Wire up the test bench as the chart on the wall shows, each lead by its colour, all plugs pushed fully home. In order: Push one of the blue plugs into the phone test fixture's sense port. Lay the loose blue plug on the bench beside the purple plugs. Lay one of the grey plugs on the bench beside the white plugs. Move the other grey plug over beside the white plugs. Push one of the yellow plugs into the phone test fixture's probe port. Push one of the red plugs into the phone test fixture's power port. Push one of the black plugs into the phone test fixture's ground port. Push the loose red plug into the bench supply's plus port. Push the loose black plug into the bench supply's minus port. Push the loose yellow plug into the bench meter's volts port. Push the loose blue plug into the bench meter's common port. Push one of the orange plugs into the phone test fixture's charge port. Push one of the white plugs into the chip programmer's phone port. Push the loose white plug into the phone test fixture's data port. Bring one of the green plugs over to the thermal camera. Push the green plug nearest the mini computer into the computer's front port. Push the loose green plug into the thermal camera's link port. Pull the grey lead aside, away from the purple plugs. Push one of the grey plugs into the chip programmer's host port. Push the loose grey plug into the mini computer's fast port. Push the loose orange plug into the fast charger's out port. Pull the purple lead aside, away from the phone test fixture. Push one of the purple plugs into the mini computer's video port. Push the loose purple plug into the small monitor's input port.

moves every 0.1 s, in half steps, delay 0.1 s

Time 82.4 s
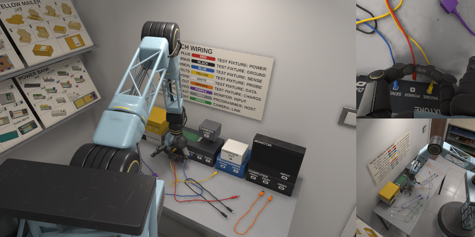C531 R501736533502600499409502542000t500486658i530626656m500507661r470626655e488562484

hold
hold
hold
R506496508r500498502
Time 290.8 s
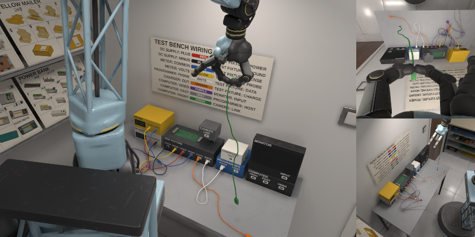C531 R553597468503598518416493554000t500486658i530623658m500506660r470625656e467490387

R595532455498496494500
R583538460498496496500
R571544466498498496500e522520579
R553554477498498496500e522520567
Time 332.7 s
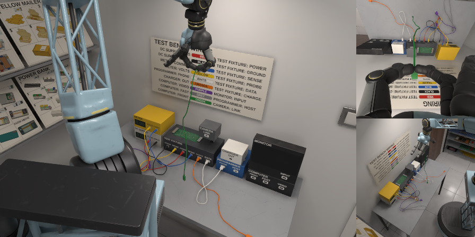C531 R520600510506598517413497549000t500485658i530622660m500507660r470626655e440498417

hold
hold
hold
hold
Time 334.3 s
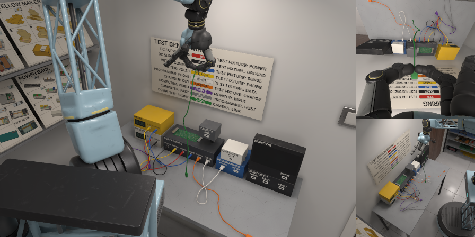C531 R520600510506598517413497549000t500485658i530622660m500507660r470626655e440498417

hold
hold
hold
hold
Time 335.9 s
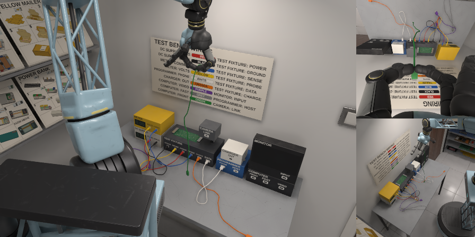C531 R520600510506598517413497549000t500485658i530622660m500507660r470626655e440498417

hold
hold
hold
hold
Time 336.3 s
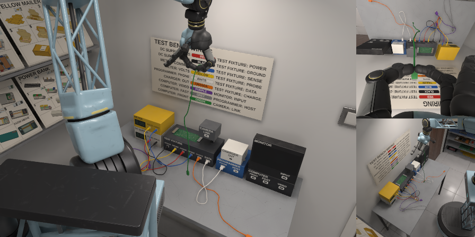C531 R520600510506598517413497549000t500485658i530622660m500507660r470626655e440498417

hold
hold
hold
hold
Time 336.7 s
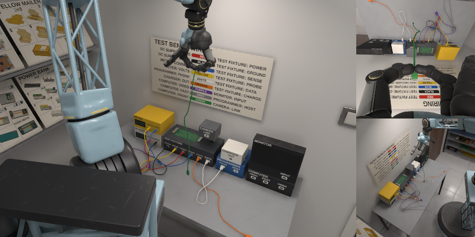C531 R520600510506598517413497549000t500485658i530622660m500507660r470626655e440498417

hold
R494498496
R490498492
R484498488
R480500485
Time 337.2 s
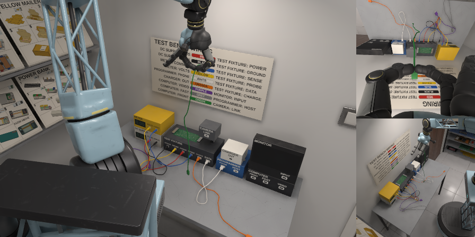C531 R518599509506598517413497549000t500485658i530622660m500507660r470626655e440498415

R472502483
R469504479
R467508477e493490466
R467512475e493492466
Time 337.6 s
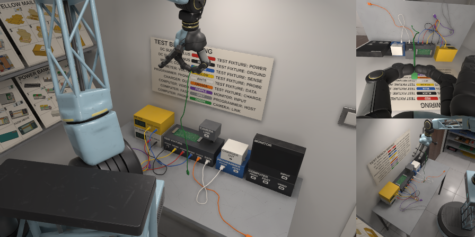C531 R513600506506598517413497549000t500485658i530622660m500507660r470626655e439495408

R467518475e495492466
R467522475
R467526473
R467532475
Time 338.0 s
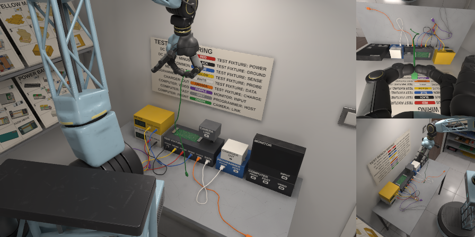C531 R506604500506598517413497549000t500485658i530622660m500507660r470626655e439493400

R473538475
R483546478e496500496
R495552478500500502500e502502506
R505558476e508502512
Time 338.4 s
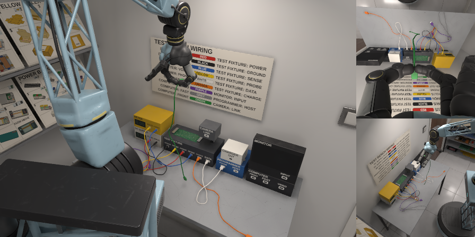C531 R502612495506598517413497549000t500485658i530622660m500507660r470626655e438493399

R519564470e514502516
R529566469e513504526
R535566467e509506534
R539562467e513506536
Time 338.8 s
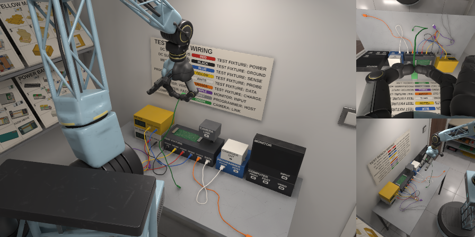C531 R506625490505598517413496549000t500485658i530622660m500507660r470626655e441494404

R541558465e519506535
R543554465e525506533
R543552465e527506535
R545550467e529508537
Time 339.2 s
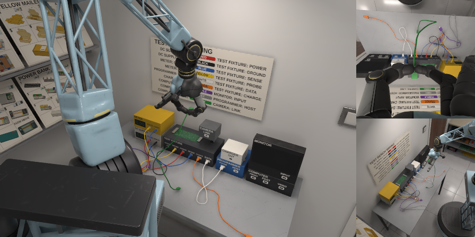C531 R515639482505598517413496549000t500485658i530622660m500507660r470626655e445496412

R545550467e531510539
R545550467e535512539
R545548469e537512539
R545548469e541514541
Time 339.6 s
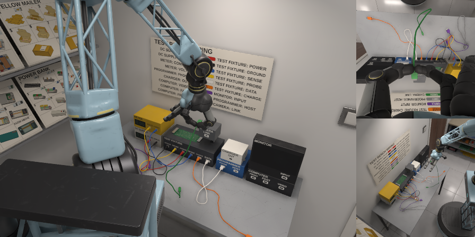C531 R523648476505598517413496549000t500485658i530622660m500507660r470626655e453498420

R547548471e545516541
R549548471e549518541
R549548473e551520541
R551550473e557524544
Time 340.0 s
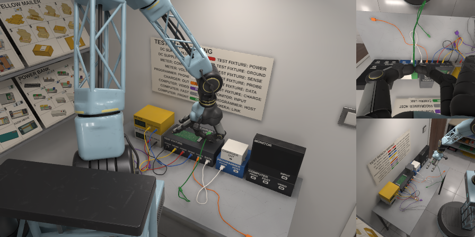C531 R533658470505598517413496549000t500485658i530622660m500507660r470626655e463502429

R553554475e563526544
R555556475e567530544
R557560479e573536546
R561566482e579542546
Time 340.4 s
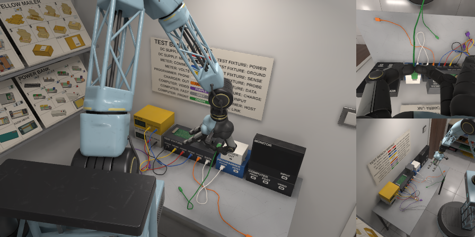C531 R544670465504598517413496549000t500485658i530622660m500507660r470626655e476509439

R560566486e579546544
R552556493e571540532
R540546499e570526508
R534540501500498500500e576518488
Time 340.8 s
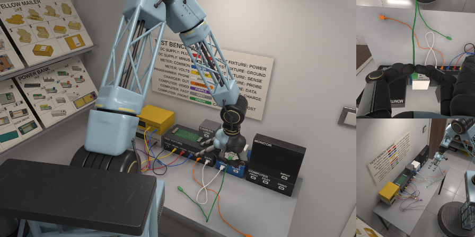C531 R556684464504598517413495549000t500485658i530622660m500507660r470626655e491517446

R536542501e581516480
R544550507e588528486
R554566515500500500500e596546499
R561580522498498500500e600560507
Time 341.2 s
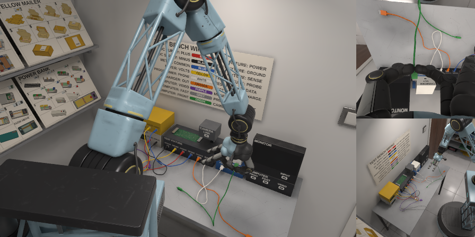C531 R564695465504599516413495549000t500485658i530622660m500507660r470626655e509523445

R563588528e604570503
R561588534500498500500e604572495
R557584538500498500500e598574493
R553580539500498500500e584574494
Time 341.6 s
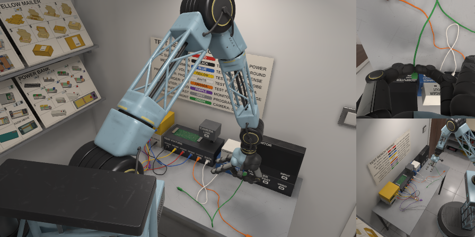C531 R575711471503599515412495548000t500485658i530622660m500507660r470626655e529539446

R545574541500498500500e568570500
R537564543500498500500e554566503
R529554541500498500500e542556505
R523548535500498500500e530550509
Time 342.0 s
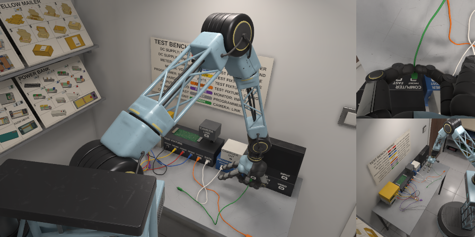C531 R585727480501599514412495546000t500485658i530622660m500507660r470626655e540553448

R517540526e520542513
R511532520e512534512
R508524514e508526510
R504520508e508520506
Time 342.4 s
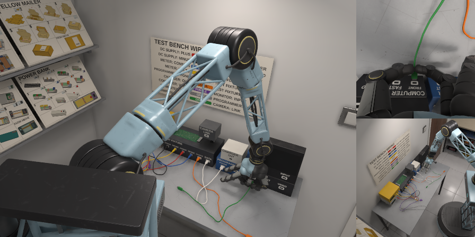C531 R587733484501599513411495546000t500485658i530622660m500507660r470626655e542561451

R504514504e506512502
R502510502e506510500
Re502504500
hold
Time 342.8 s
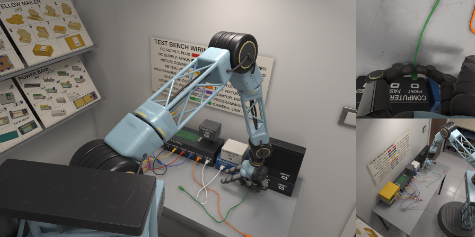C531 R588736485501599514411495546000t500485658i530622660m500507660r470626655e543563452

hold
hold
R500500500
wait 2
R504498508i500502498r500502498
R506498516
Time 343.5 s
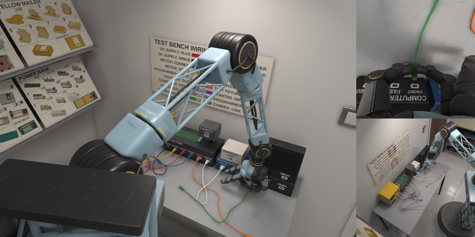C531 R588736486502599514411495546000t500485658i530621660m500507660r470626655e543563452

R507498520i500502498
R507498520i500502498
R509498520i500502498r500502498
R508500518i500502498
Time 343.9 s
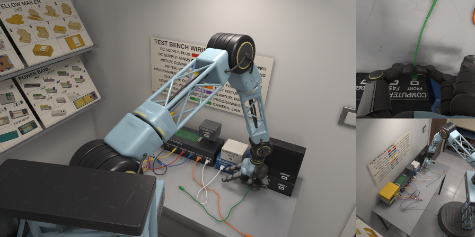C531 R590736490501599514411495546000t500485658i530619662m500507660r470628654e541564455

R506502514
R504504508
R502504506
R502502506
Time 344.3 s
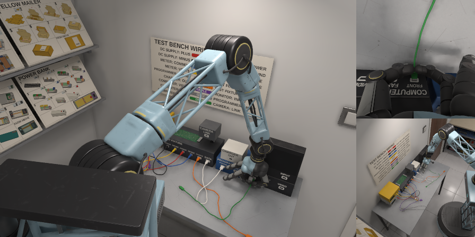C531 R591736492501599514411495546000t500485658i530617663m500507660r470629653e541566456

R502500506
R504498506
R500496506502496496500
R498496506504492494500
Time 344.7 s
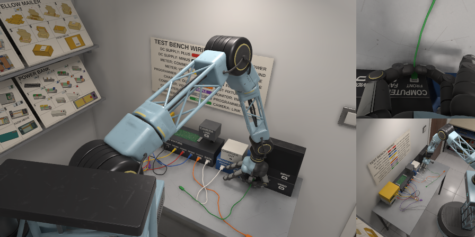C531 R591737493502599514411495545000t500485658i530617663m500507660r470629653e541566456

R498496508504492492500
R500498508504494494500i500502498
R500498508502496496500
R502498508i500502498
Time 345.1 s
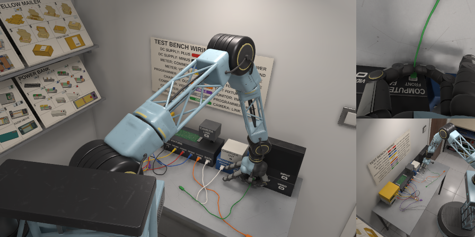C531 R591736493505598517409498542000t500485658i530616664m500507660r470629653e543564453

Ri500502498
Ri500502498
Ri500502498
hold
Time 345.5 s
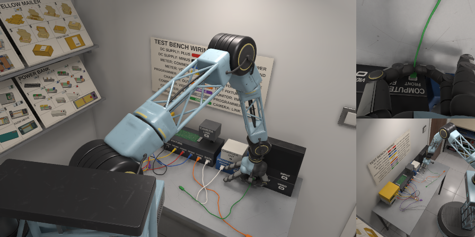C531 R591736493506598517409498541000t500485657i530612667m500507660r470629653e543564453

hold
R502500510
R502500514
R504500516
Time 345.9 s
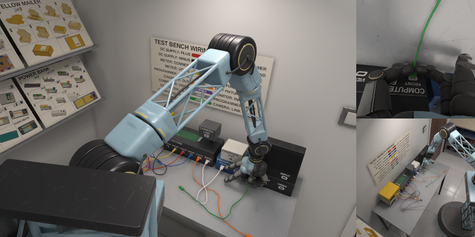C531 R591736493506598517409498541000t500485657i530610669m500507660r470629653e543564453

R506498518
R505498520i500502498
R505496520e486506518
Ri500502498
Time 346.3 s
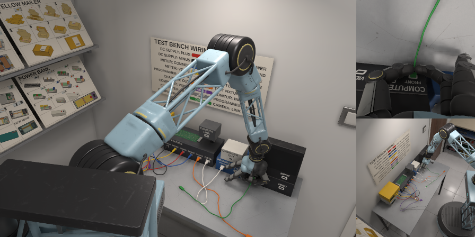C531 R591736495505598517409498542000t500485657i530607671m500507660r470629653e542565454

R504496514i500502499
Rt500502499
Ri500502499
hold
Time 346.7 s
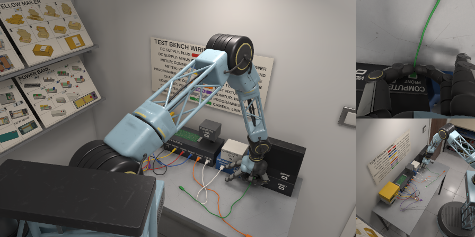C531 R591736495505598517409498542000t500485657i530608670m500507660r470629653e541565455

hold
R502500506
R498502500
R498502498
Ri500502499
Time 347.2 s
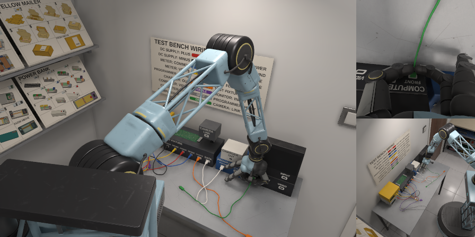C531 R591736494506598517409498541000t500485657i530608670m500507660r470629653e542564454

hold
Ri500502499
hold
hold
Ri500502499
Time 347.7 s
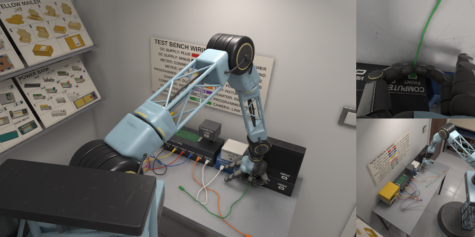C531 R591736494506598517409498541000t500485657i530610669m500507660r470629653e542565454

hold
hold
Rt500500501i500509493m500508500r500496504
Rt500496501m500513500
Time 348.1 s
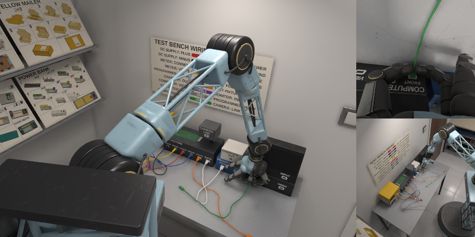C531 R591736494506598517409498541000t500485657i530611668m500508660r470629653e542565454

Rt500491501m500518500
R500500500t500489501i500505496m500511501
Rt500491500i500505496m500504500
Rt500497499i500505496
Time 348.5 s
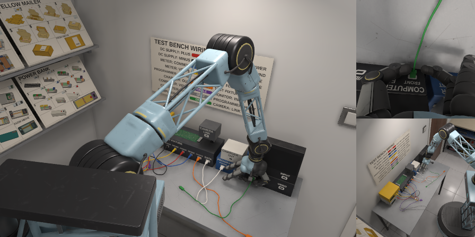C531 R591736494506598517409498541025t500475658i530620661m500523660r470625656e542565454

Rt500501500i500505496
R498500498t500502500i500504496m500499500
hold
R498498496
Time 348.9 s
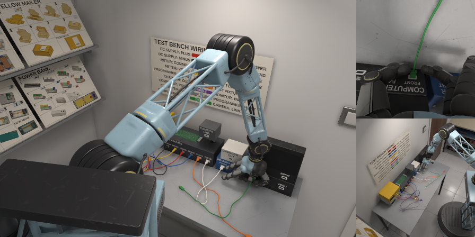C531 R591736494506598517409498541023t500476658i530622660m500522660r470625656e542565454

R498496496i500504496
R498492496i500503497
R498474498
R498448498
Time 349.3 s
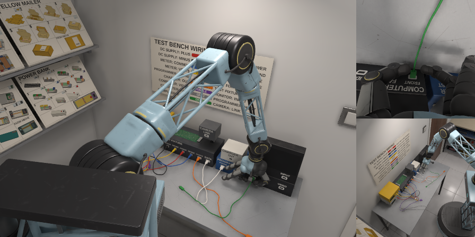C531 R591734493506598517409498541022t500476658i530621661m500522660r470625656e541562453

R480430497498492500500
R448428495496478502500i500503497
R414446492494464504500e473436477
R390474489492454504500e487452474
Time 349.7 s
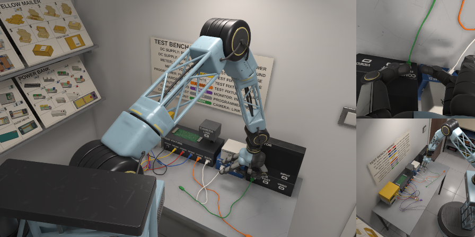C531 R581721492503599516404498528022t500476658i530619662m500522660r470625657e535549450

R380496487492448504500i500503497e490468482
R376502491492446504500e486476492
R374500493492446504500i500503497e474478505
R374500491490448502500i500503497e466480515
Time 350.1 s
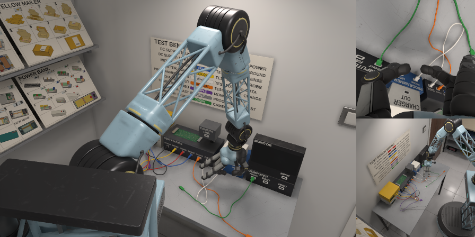C531 R556720490496599510400497491022t500476658i530618663m500522660r470625657e532543448

R374502489490448502500i500503497e455484525
R376500491490448500500e447484531
R376500491490448500500i500505496
R374500491492448500500i500506495
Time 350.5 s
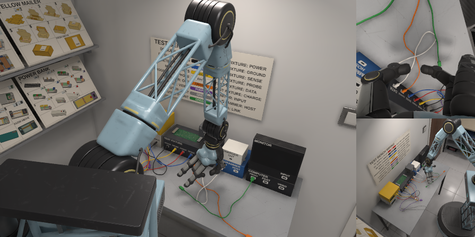C531 R528720487495600501413496451022t500476658i530617664m500522660r470625657e521540454

R388510491492454498500
R412524494494464498500i500505496
R444534497496476500500i500505496
R476536497i500505496
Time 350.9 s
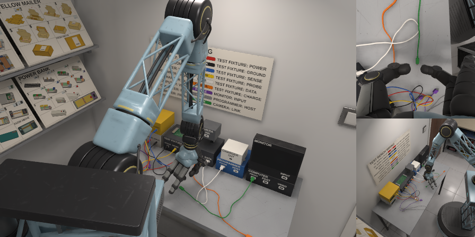C531 R512724485496600497426495433022t500476658i530621660m500522660r470625657e509541463

R496526498i500504497
hold
hold
hold
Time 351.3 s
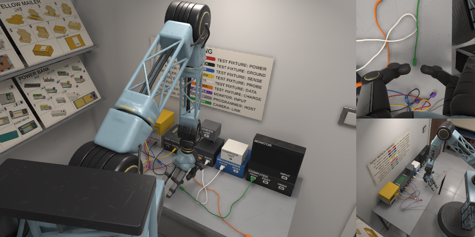C531 R512727485496600497427495432022t500476658i530624658m500522660r470625657e510544465

hold
hold
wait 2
R500524498
R498550496
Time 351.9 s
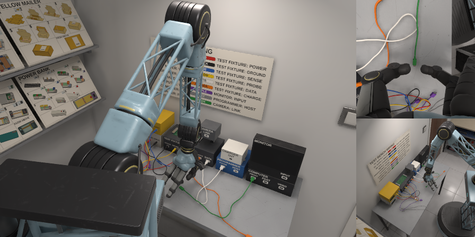C531 R511730485496600497427494432022t500476658i530624658m500522660r470625657e510545465

R498568494
R500566496500500498500
R500548496
R498530500
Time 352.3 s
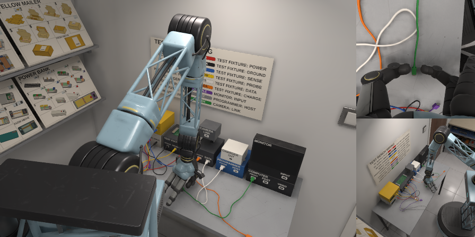C531 R511742484496600496427495432022t500476658i530624658m500522660r470625657e511557472

R500516502
R500512500
hold
Rt500499502
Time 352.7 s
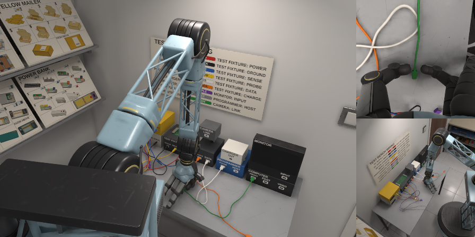C531 R511743484497600497427496432021t500477656i530624658m500521660r470625657e511558473

hold
Rt500498503
Rm500500501
hold
Rt500498503
hold
Rt500497504
hold
Rt500499503m500499501
R498506500t500503501m500495500
R496506500
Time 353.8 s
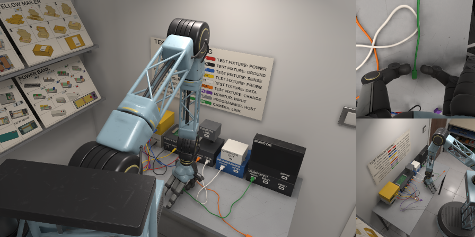C531 R512743484497600497427496432018t500478657i530624658m500519660r470625657e511558473

Rt500504501m500495500
Rm500495500
Rm500495500
Rt500503501m500495500
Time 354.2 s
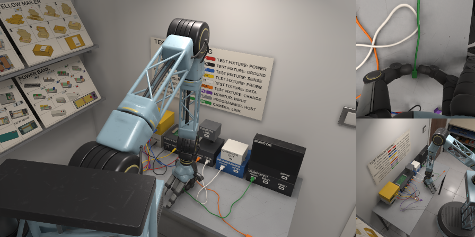C531 R511743485497600497427496432010t500481657i530624658m500514660r470625657e511558473

Rt500503501m500495500
Rt500503501m500495500
Rt500503501m500496500
Rt500504501m500497500
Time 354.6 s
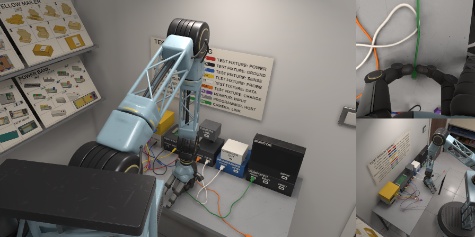C531 R511743485497600497427496432001t500484657i530624658m500508660r470625657e511558473

hold
Rt500499501
Rt500501500i500499500m500496498r500498502
R498504498t500501499i500496503m500495497r500495504
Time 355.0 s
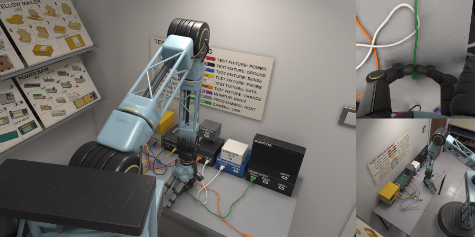C531 R511743485497600497427496432000t500485657i530622660m500507660r470624657e511558473

R498496498i500495504r500493506
R498488498i500497502r500494505
R500476498i500499500m500495498r500492506
R500468500i500499500m500496499r500492506
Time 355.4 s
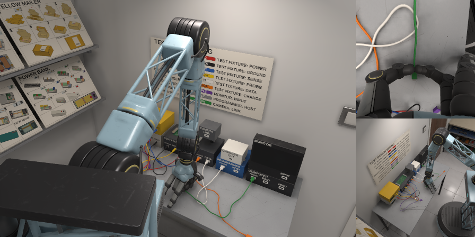C531 R511740484497600497427495432000t500485657i530611668m500506659r470615665e511556472

R500466500t500501500m500497499
R500468500t500502500i500504497r500495503
R500474500
R500480500m500497498
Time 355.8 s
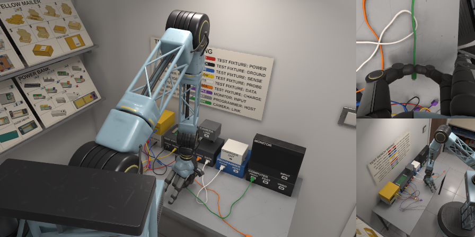C531 R511734484497600497427495432000t500485657i530609669m500506660r470609669e510550469

Rr500498501
hold
hold
hold
hold
